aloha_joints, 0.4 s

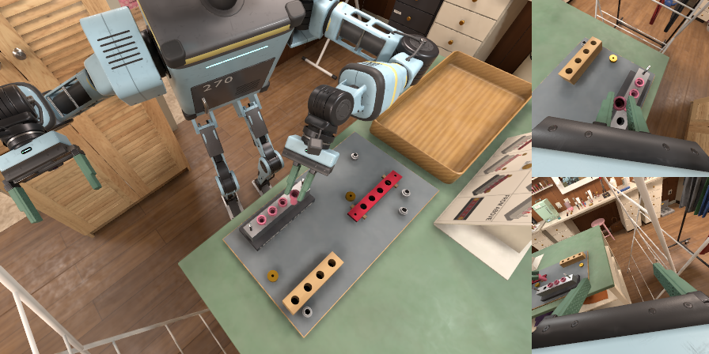R joints -11 51 79 143 -95 70 15, 363 -456 249, 87 12 -48, 9 -99 -8, 110. L joints 111 29 -79 113 -113 61 28, 514 -27 142, 35 -57 -74, -85 -52 0, 22. Torso joints 361. Base. Camera 761 -202 702, -48 20 -85, 46 89 -5
[1.941, 0.511, -1.375, 1.977, -1.973, 1.068, 0.481, 0.20, -0.200, 0.890, 1.384, 2.497, -1.658, 1.216, 0.254, 1.00, 0.361, 0.000, 0.000, 0.000]

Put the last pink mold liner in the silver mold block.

[1.909, 0.582, -1.390, 2.074, -1.966, 1.040, 0.450, 0.00, -0.200, 0.892, 1.387, 2.498, -1.657, 1.218, 0.257, 1.00, 0.361, 0.000, 0.000, 0.000]
